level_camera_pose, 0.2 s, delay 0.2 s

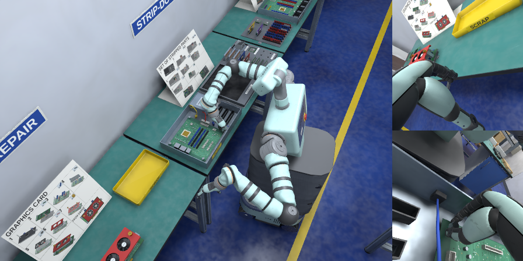R 58 1483 1091, 0 100 0, 63 0 -78, 2, tips 13 30 104, 13 50 105, 6 38 53. L -22 1399 651, 0 100 0, 98 0 18, 81, tips 13 10 103, 18 -89 104, 3 -90 105. Base. Camera 1511, -5 80 59, 100 6 0
R514871523500600500563500422002t500500500i500500500m500500500 L495850413500600500598500518081t500500500i500500500m500500500 B500500500

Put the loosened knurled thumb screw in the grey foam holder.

R514869523500600500579500439000t501508498i502490497
